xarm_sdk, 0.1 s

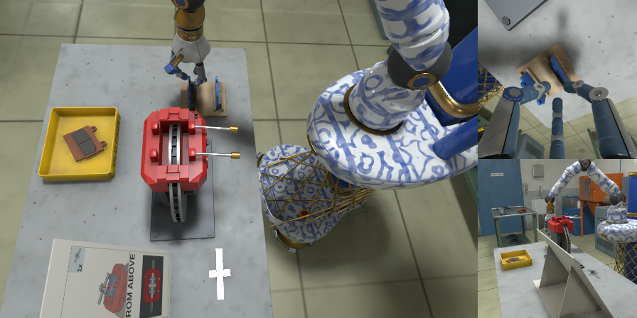R 479 -234 117, 0 0 -100, 30 -95 0, 25, tips 0 -21 147, 17 10 146, -18 11 147. Base. Camera 570 286 754, -21 -36 -91, -95 28 11
arm.set_servo_cartesian([479.1, -234.0, 117.3, 179.8, 0.2, 17.5])
arm.set_gripper_position(149)
arm.move_thumb(0.0, -20.9, 146.7)
arm.move_index(17.3, 10.1, 146.3)
arm.move_middle(-17.5, 10.5, 146.8)
base.move(0.0, 0.0, 0.0)

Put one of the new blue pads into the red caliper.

arm.set_servo_cartesian([482.1, -235.3, 99.0, 179.8, 0.2, 17.9])
arm.set_gripper_position(151)
arm.move_thumb(0.0, -20.9, 146.8)
arm.move_index(16.9, 9.9, 146.4)
arm.move_middle(-17.3, 10.8, 147.0)
